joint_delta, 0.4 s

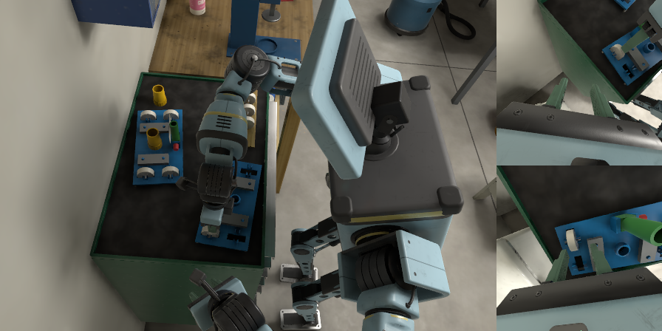R joints 127 -1 -100 87 -73 81 -88, 420 86 79, 1 0 -100, -12 -99 0, 42. L joints 140 81 -110 129 102 -60 -6, 425 282 124, 36 -44 -82, -79 -61 -2, 44. Torso joints 458. Base. Camera 381 518 1023, -4 -54 -84, -100 -4 7

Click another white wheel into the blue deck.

R545638510716515488557500 L502501501500501499500500 T499
